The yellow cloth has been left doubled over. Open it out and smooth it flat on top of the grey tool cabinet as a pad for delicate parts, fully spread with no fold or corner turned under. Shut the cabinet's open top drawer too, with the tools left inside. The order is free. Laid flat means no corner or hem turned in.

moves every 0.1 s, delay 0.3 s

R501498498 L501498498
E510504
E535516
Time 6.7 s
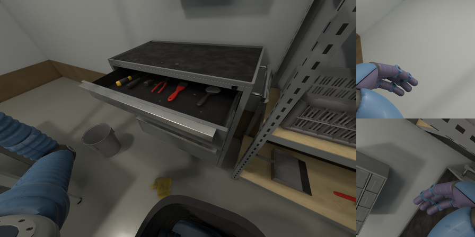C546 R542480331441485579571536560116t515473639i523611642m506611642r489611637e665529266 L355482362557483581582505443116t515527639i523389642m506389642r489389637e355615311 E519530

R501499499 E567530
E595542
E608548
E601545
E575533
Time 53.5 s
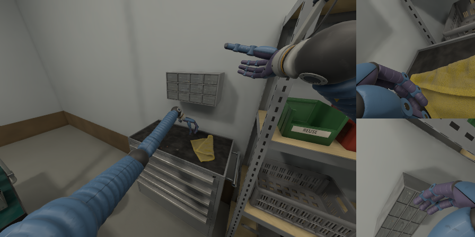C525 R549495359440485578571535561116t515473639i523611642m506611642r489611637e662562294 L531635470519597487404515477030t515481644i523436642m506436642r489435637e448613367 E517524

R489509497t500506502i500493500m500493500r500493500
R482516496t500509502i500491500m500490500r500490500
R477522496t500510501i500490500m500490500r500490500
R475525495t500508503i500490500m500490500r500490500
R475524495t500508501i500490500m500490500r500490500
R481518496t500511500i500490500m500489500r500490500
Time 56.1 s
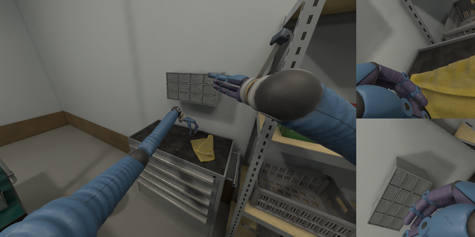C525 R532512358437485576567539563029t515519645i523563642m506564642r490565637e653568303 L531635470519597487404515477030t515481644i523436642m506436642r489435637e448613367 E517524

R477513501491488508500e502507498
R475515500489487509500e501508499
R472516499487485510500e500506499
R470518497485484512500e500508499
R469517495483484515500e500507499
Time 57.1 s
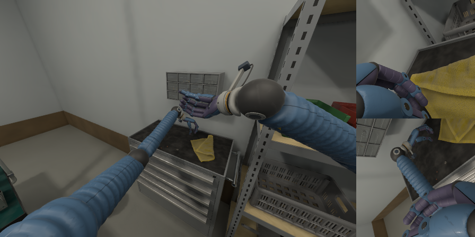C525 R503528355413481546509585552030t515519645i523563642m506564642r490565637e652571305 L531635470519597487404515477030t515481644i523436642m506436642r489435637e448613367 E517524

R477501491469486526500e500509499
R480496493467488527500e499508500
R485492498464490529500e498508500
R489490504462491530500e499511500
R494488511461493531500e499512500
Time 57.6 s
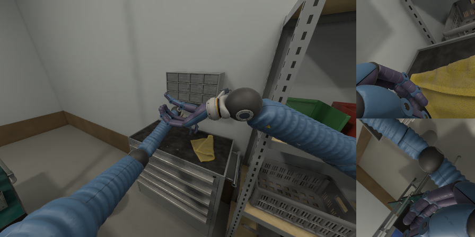C525 R489530350416463540459591497030t515519645i523563642m506564642r490565637e650574305 L531635470519597487404515477030t515481644i523436642m506436642r489435637e448613367 E517524

R498487519459495532500e497511501
R503489527458497532500e495513502
R508493535458499532500e495517502
R512499542457501532500
R517505548457503532500
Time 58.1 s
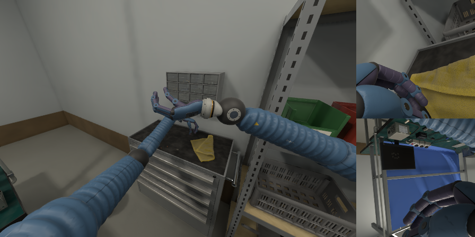C525 R488524359435457563424529442030t515519645i523563642m506564642r490565637e650575306 L531635470519597487404515477030t515481644i523436642m506436642r489435637e448613367 E517524

R521513552457505531500
R524523554458508531500
R526532554459511530500e494517502
R529541552460512529500e495515501
R531548549461514527500e496512501
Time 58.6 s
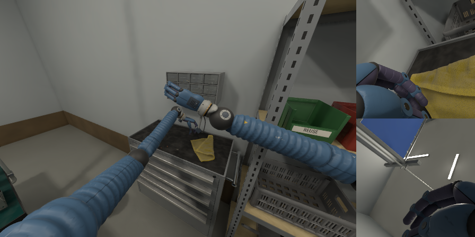C525 R498531388458489590430440460030t515519645i523563642m506564642r490565637e648580307 L531635470519597487404515477030t515481644i523436642m506436642r489435637e448613367 E517524

R532555543463516525500e496511501
R532561536465518523500e497509501
R532562528467519521500e497507501
R532564521468519519500e497506501
R531563514470520516500e496506502
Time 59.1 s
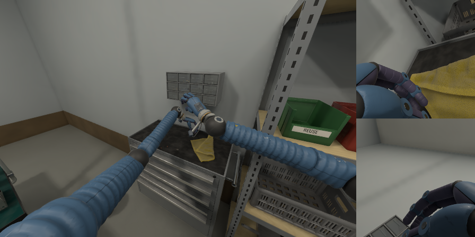C525 R515561413475539589469410531030t515519645i523563642m506564642r490564637e646585307 L531635470519597487404515477030t515481644i523436642m506436642r489435637e448613367 E517524

R529562507472520514500e496506502
R526558500474519512500e496505502
R524553496477519509500e497503502
R522549492479518507500e497503502
R520543489481516506500e496505502
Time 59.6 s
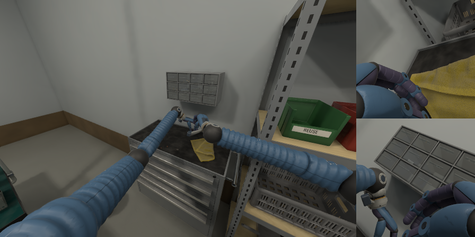C525 R532598419485575564513437577030t515519645i523563642m506564642r490564637e645588307 L531635470519597487404515477030t515481644i523436642m506436642r489435637e448613367 E517524

R518537488483514504500e497506501
R515532487485513503500e495503503
R512525488488511502500e497502502
R510519489490509502500e497502502
R508515490492507501500e498502501
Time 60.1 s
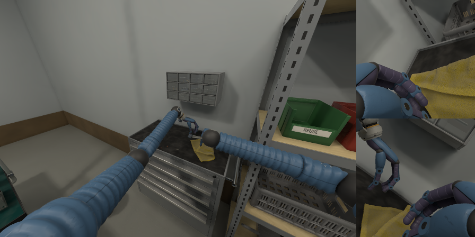C525 R542622413490592539542468585030t515519645i523563642m506564642r490564637e644590308 L531635470519597487404515477030t515481644i523436642m506436642r489435637e448613367 E517524

R506510493494505500500e498502501
R504505495497503500500e498501501
Re498502501
hold
R500498499
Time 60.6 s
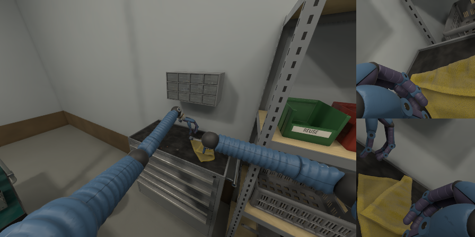C525 R546631408492596528553480583030t515519645i523563642m506564642r490564637e643591308 L531635470519597487404515477030t515481644i523436642m506436642r489435637e448613367 E517524

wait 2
R500498499e495516499
Re491535495
Re488544493
R500498499500500500500e485544493
Re483544492
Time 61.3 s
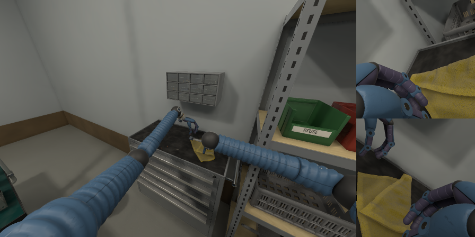C525 R546630408492596528553480583030t515519645i523563642m506564642r490564637e642597307 L531635470519597487404515477030t515481644i523436642m506436642r489435637e448613367 E517524

Re481543492
Re479542491
Re477542491
Re475539491
Re472539491
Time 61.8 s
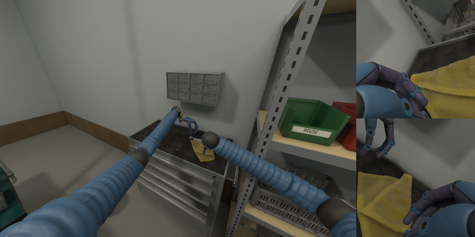C525 R546630408492596527553481583030t515519645i523563642m506564642r490564637e633620302 L531635470519597487404515477030t515481644i523436642m506436642r489435637e448613367 E517524

Re470537491
Re468536491
Re466534491
Re464532491
Re462530491
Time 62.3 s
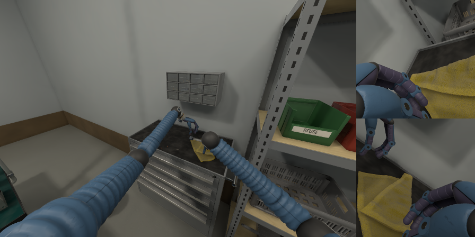C525 R546630408492596527553481583030t515519645i523563642m506564642r490564637e619640297 L531635470519597487404515477030t515481644i523436642m506436642r489435637e448613367 E517524

Re460529490
Re458526491
Re457524491
Re455521491
Re453519491
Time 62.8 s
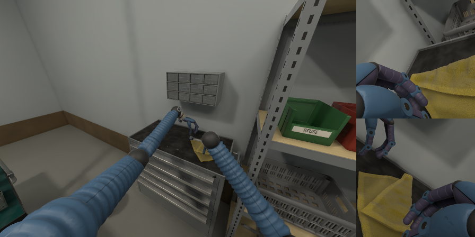C525 R546630408492596527553481583030t515519645i523563642m506564642r490564637e598656292 L531635470519597487404515477030t515481644i523436642m506436642r489435637e448613367 E517524

Re452516492
Re451514492
Re461509494
hold
hold
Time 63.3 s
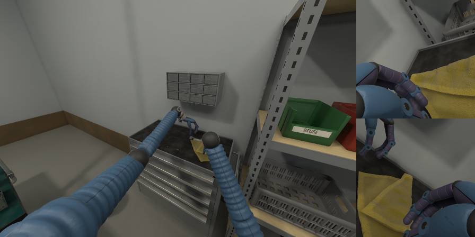C525 R546630408492596528553481583030t515519645i523563642m506564642r490564637e573666287 L531635470519597487404515477030t515481644i523436642m506436642r489435637e448613367 E517524

hold
R502507503499500501500m500499500e510497503 L505505497500500501500m500501500r500501500
R502516509497500502500t500504500i499497499m500498499e523494505 L509513496499500502500
R504527516495500503500t500500499i499500500m500499499e537489508 L514522495499501504500
R505533519494501503500e544485510 L516525494499501504500
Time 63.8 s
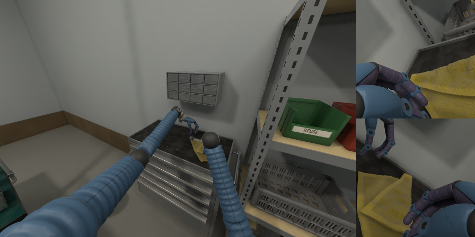C525 R547632409492596527553481583029t515519645i523563642m506564642r490564637e570667287 L532636470518597487404515477030t515481644i523436642m506436642r489435637e449613367 E517524

R505531516495501503500t500499500i500501501e539486508 L513523494500501503500
R503524510e529490505 L507518496500500502500
R501518505499500502500m500500501e524492503 L503513496500500501500
R501515502e524491502 L502512496
R501513501e524490502 L503512497
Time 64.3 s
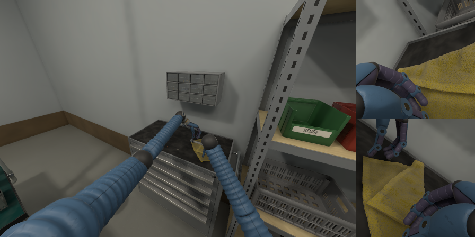C525 R548648417488597519554490583028t515520644i523563642m506563642r490564637e588661290 L538649468513598485403509478029t515481644i523436642m506436642r489436637e454615365 E517524

R501512501e521491502 L503510498
R502508500e512494502 L502506498
hold
Rt499500500 Lt500499500
hold
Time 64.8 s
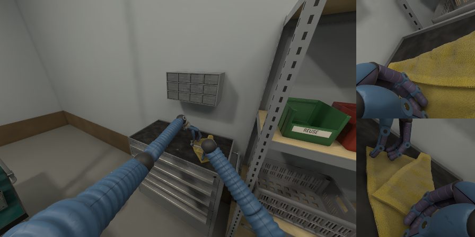C525 R548655418487597519554491583028t515519644i523563642m506563642r490564637e600656291 L539655468512598485403509478030t515481644i523436642m506436642r489436637e455617365 E517524

hold
R500502499 L500501498
R500504500 L501502498
R500505500t499500500
L501502498
L500503499
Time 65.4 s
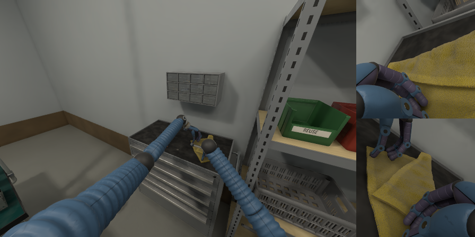C525 R548655419487597519554491584028t515520644i523563642m506563642r490564637e600657291 L539655468512598485403509478029t515481644i523436642m506436642r489436637e455617365 E517524

R501506499 Lt500499500
L501503498
hold
R500505500500500499500
hold
hold
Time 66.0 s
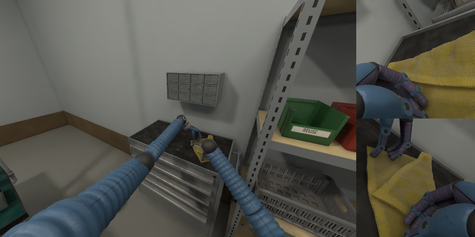C525 R548655419487597518554492584028t515520644i523563642m506563642r490564637e600657292 L539655468512598485403508478029t515481644i523436642m506436642r489436637e456617365 E517524

R501506499498500501500 L500503498
R501506500496499502500 L500504498
R501506500495498503500
R501506500495499503500
R501505500496499502500t500499500
